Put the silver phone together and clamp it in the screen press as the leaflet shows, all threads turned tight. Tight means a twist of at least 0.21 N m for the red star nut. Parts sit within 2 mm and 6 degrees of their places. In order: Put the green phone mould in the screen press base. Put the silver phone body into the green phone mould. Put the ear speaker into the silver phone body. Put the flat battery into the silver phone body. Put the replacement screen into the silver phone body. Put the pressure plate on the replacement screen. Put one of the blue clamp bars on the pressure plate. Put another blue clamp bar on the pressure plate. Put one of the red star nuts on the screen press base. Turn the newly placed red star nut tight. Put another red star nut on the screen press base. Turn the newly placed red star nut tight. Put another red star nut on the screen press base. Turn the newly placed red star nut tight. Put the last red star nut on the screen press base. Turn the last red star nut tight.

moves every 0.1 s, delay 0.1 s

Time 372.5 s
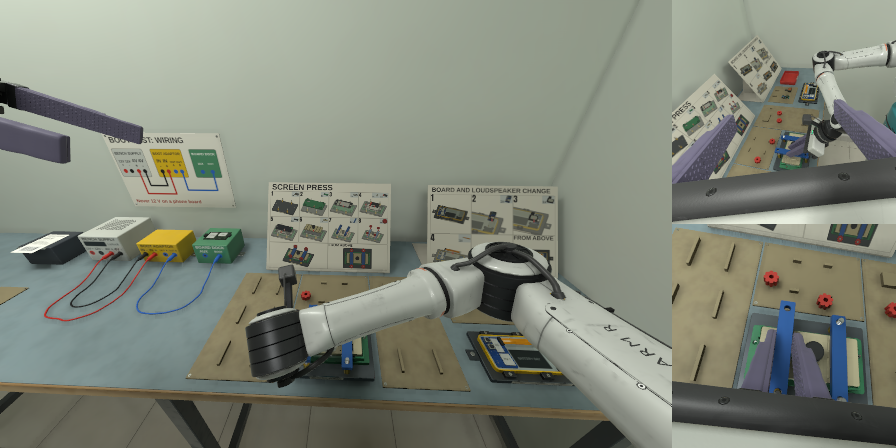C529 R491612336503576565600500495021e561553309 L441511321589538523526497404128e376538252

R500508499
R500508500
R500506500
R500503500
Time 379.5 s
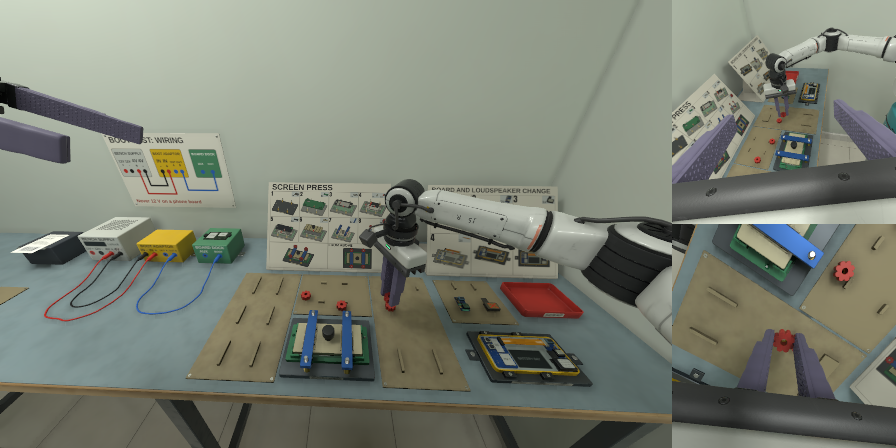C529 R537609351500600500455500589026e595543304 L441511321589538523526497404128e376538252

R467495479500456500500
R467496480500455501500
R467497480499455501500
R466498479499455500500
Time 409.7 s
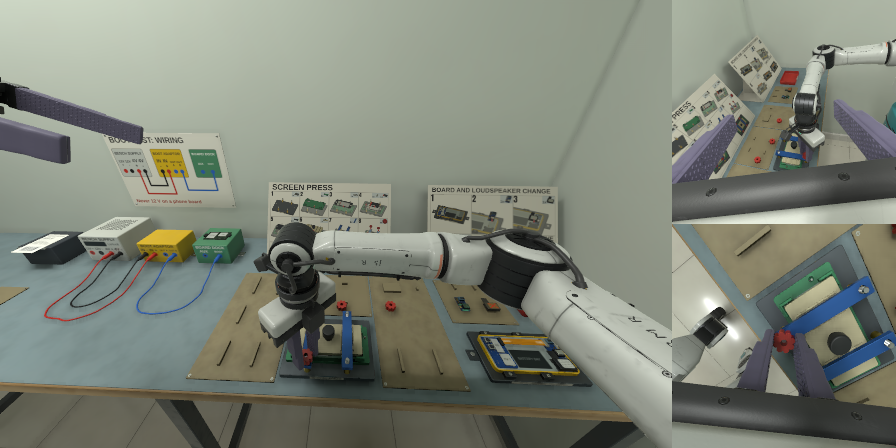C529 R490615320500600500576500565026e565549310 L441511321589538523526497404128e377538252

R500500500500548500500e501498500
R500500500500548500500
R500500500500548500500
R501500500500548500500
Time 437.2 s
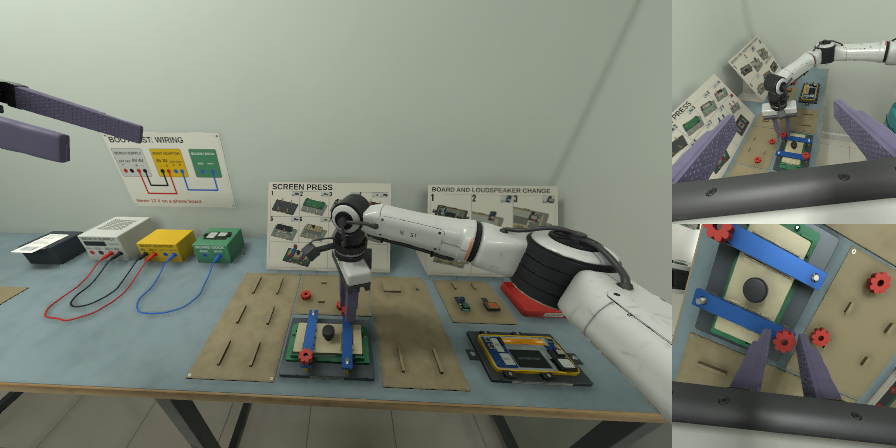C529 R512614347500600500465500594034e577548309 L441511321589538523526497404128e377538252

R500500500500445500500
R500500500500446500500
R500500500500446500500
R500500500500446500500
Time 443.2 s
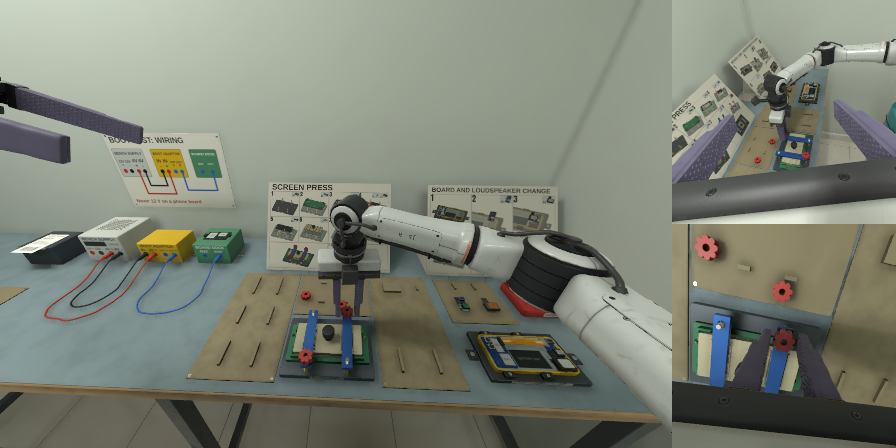C529 R512615347500600500599500511034e577550309 L441511321589538523526497404128e376538252

R500500500500449500500
R500500500500449500500
R500500500500450500500
R500500500500450500500
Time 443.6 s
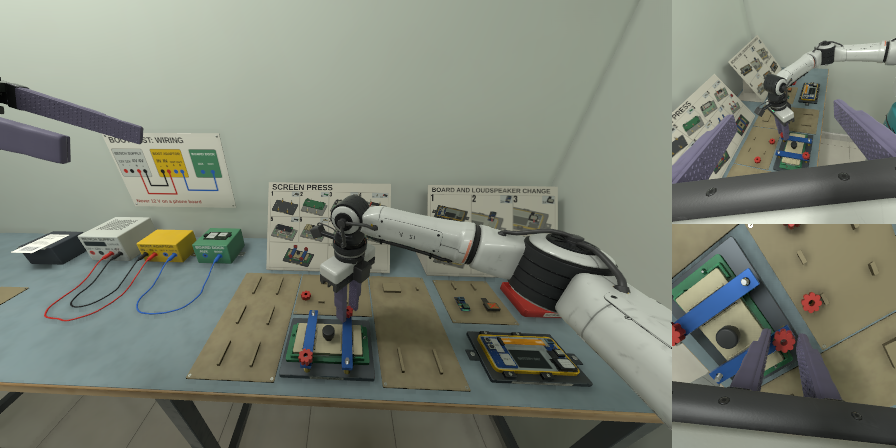C529 R512615347500600500562500578034e577550309 L441511321589538523526497404128e376538252

R500500500500449500500
R500500500500449500500
R500500500500449500500
R500500500500453500495
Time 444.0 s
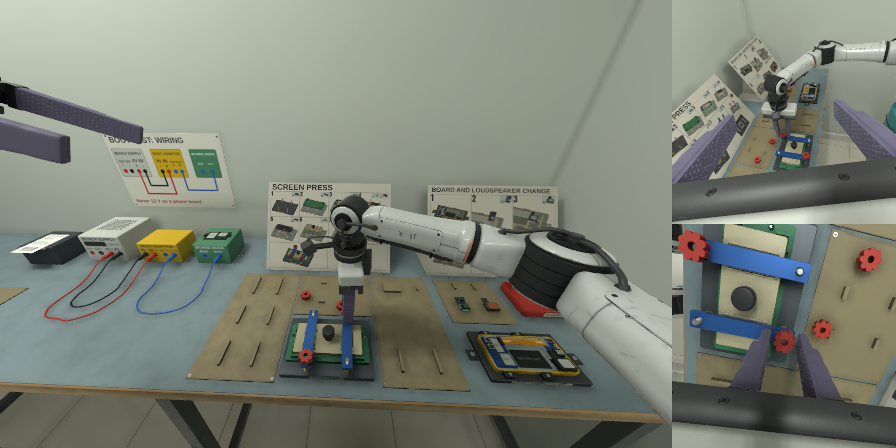C529 R512615347500600500489500599034e577549309 L441511321589538523526497404128e376538252

R500500500500469500500
R500500500500486500500
hold
hold
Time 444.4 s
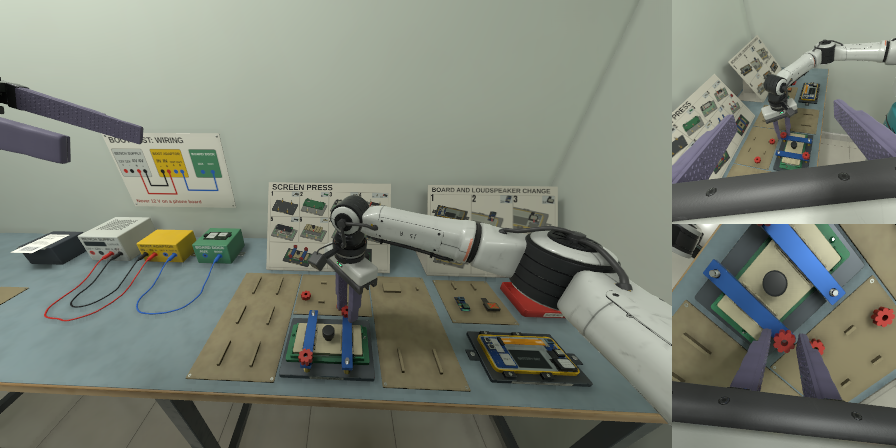C529 R512615347500600500443500582033e577549309 L441511321589538523526497404128e376538252

R500500500500500500495
hold
R500500500500500500495
hold
R500500500500500500495
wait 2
R500500500500521500500
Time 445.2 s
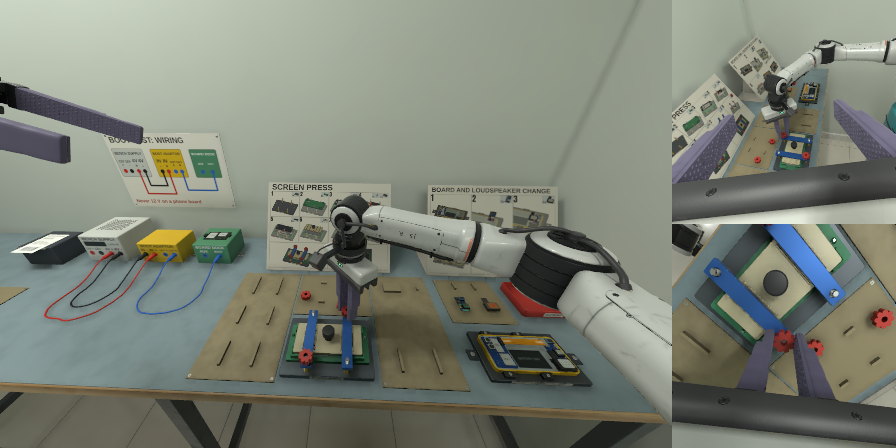C529 R512615347500600500443500582026e577549309 L441511321589538523526497404128e376538252

R500500500500541500500
R500500500500547500500
R500500500500548500500
R500500500500548500500
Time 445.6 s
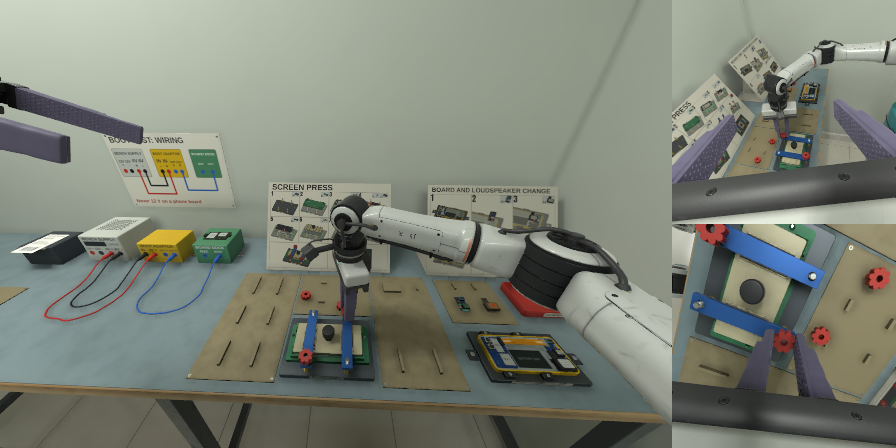C529 R512615347500600500489500599026e577549309 L441511321589538523526497404128e376538252

R500500500500548500500
R500500500500548500500
R500500500500548500500
R500500500500548500500
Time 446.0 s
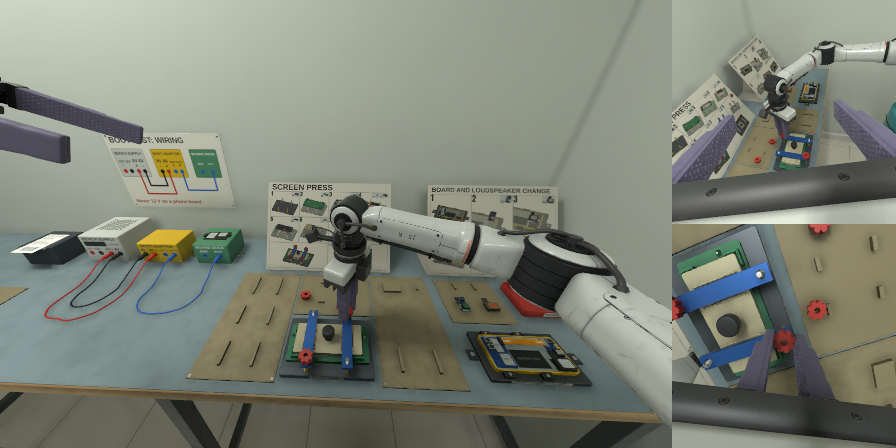C529 R512615347500600500559500581026e577550309 L441511321589538523526497404128e376538252

R500500500500548500500
R500500500500548500500
R500500500500548500500
R500500500500548500500
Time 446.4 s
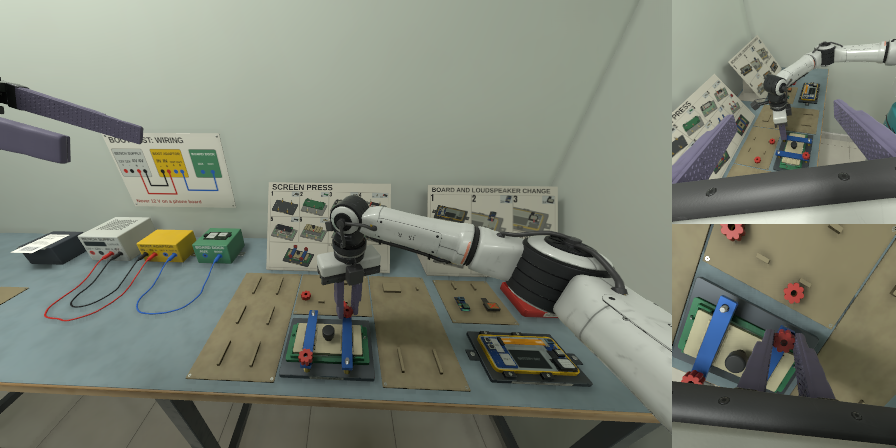C529 R512615347500600500596500529026e577551309 L441511321589538523526497404128e376538252

R500500500500548500500
R500500500500548500500
R500500500500547500500
R500500500500544500500
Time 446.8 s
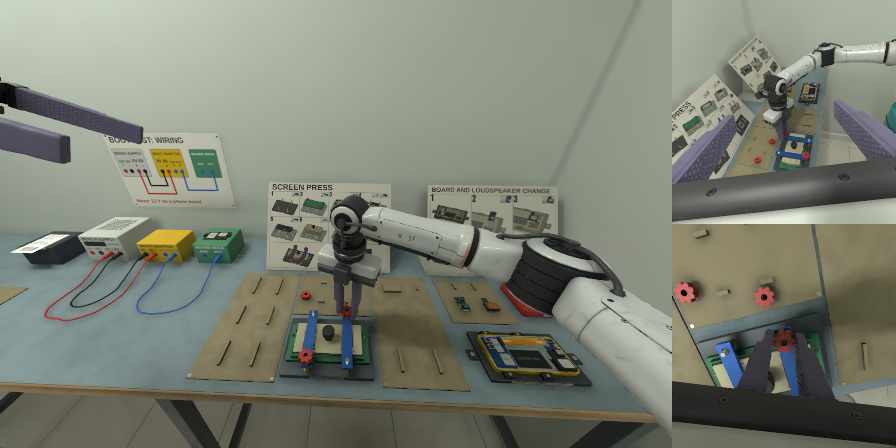C529 R512615347500600500586500449026e576552309 L441511321589538523526497404128e376538252

R500500500500541500500e501498500
R500499500500540500500
R500499500500537500500
R500499500500523500500
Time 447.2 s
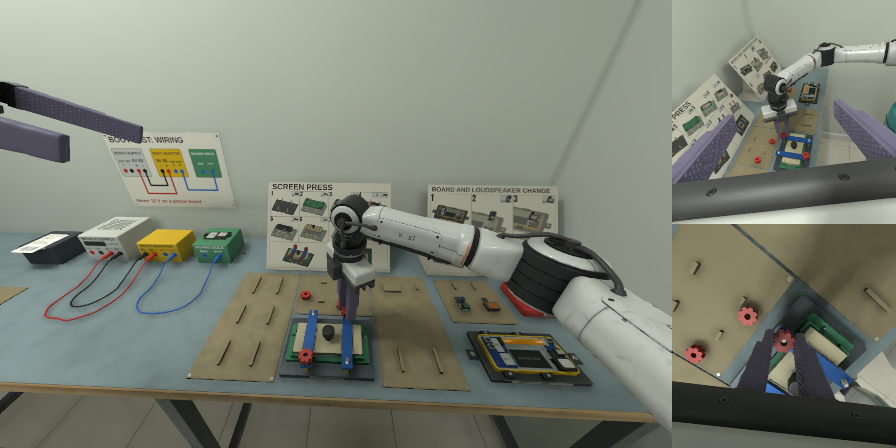C529 R512615347500600500545500411026e577551309 L441511321589538523526497404128e376538252

hold
hold
hold
hold
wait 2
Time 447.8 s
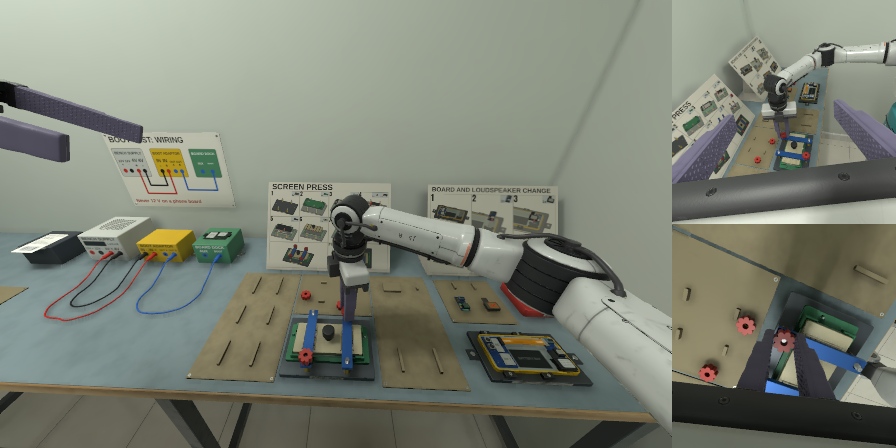C529 R512615347500600500520500402027e577552308 L441511321589538523526497404128e377538252

hold
R500499499500501500513
hold
hold
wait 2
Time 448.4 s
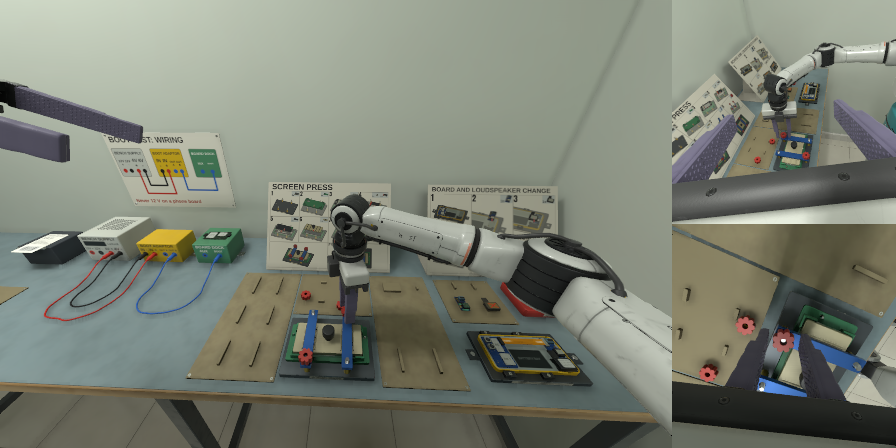C529 R512615347500600500519500402040e577552309 L441511321589538523526497404128e377538253

hold
hold
hold
R500500500
hold
hold
R500501500
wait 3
R500488500
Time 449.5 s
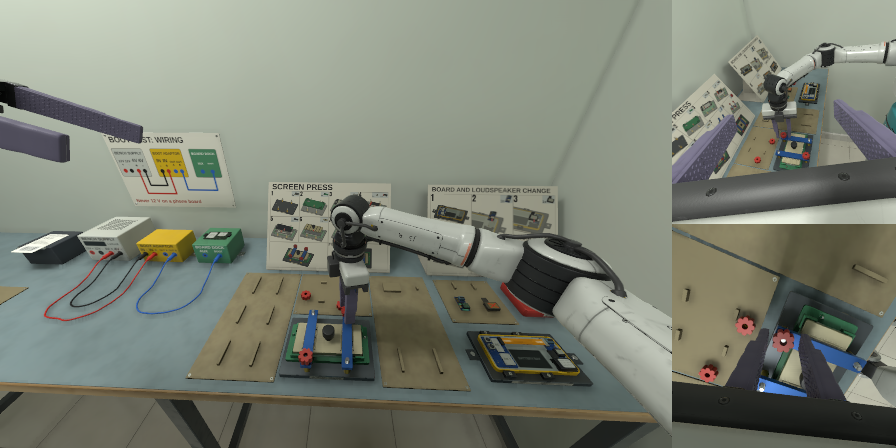C529 R512615347500600500519500402040e577552308 L441511321589538523526497404128e376538252

R500477500
R500478500
R500486500
hold
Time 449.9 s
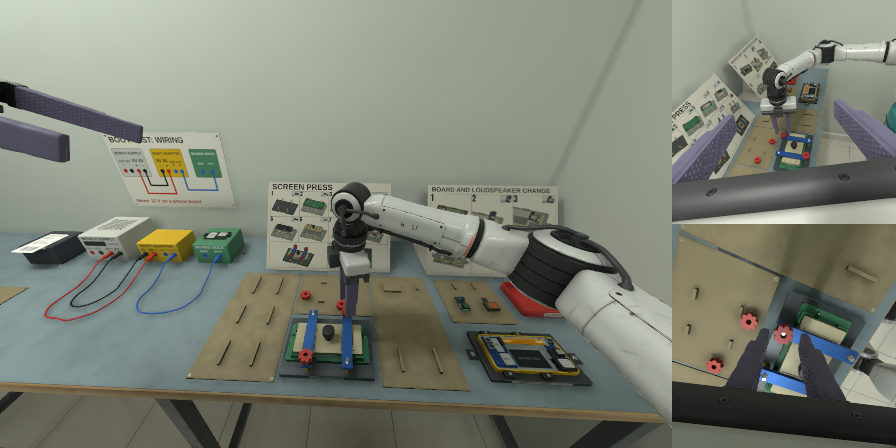C529 R512608347500600500519500402040e577548309 L441511321589538523526497404128e377538253

R500499500
hold
hold
R500500500 B500500504
B500500515
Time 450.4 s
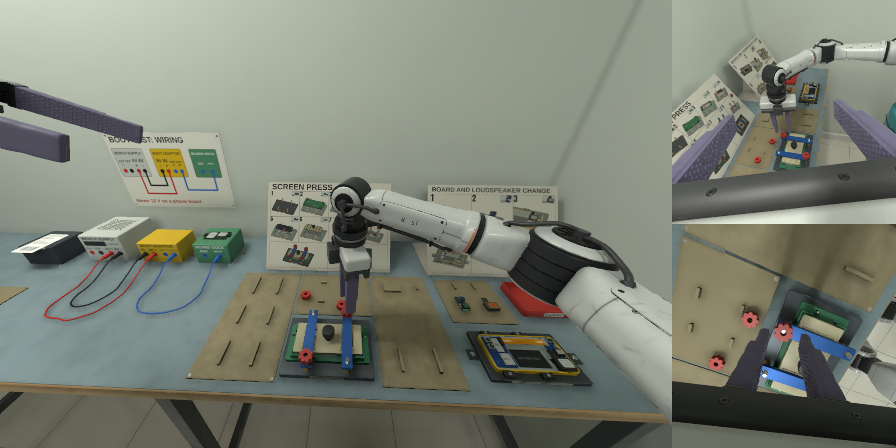C529 R512606347500600500519500402040e576547309 L441511321589538523526497404128e376538253

B500500531
L498500499 B500500546
R498500500 B500500557
B500500564
